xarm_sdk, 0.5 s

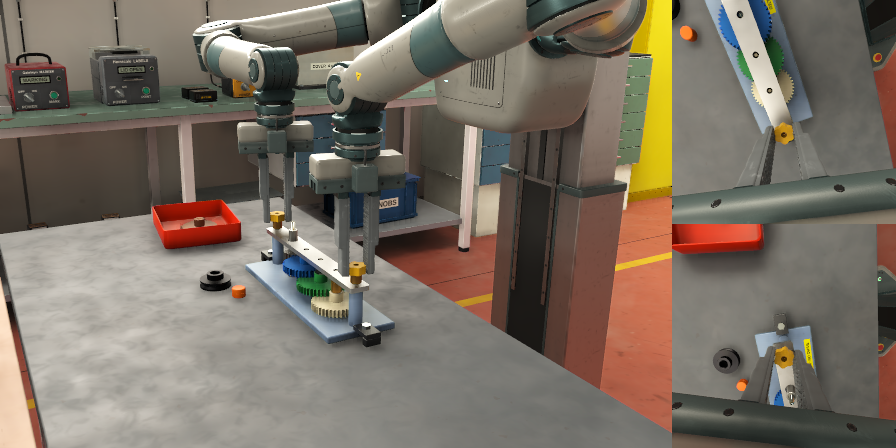R 476 -90 905, 0 0 -100, -95 31 0, 27. L 475 203 906, 0 0 -100, -98 20 0, 27. Base. Camera 959 1064 1286, -44 -84 -30, -89 46 0
right.set_servo_cartesian([475.5, -90.4, 904.9, 180.0, 0.0, -108.0])
right.set_gripper_position(178)
left.set_servo_cartesian([474.9, 202.7, 906.4, 179.9, -0.1, -101.6])
left.set_gripper_position(178)
base.move(0.0, 0.0, 0.0)

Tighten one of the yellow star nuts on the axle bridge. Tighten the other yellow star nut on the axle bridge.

right.set_servo_cartesian([476.3, -91.2, 905.0, 179.9, -0.1, -181.1])
right.set_gripper_position(0)
left.set_servo_cartesian([475.0, 203.4, 906.6, 179.6, 0.3, -174.7])
left.set_gripper_position(0)
base.move(0.1, 0.1, 0.0)
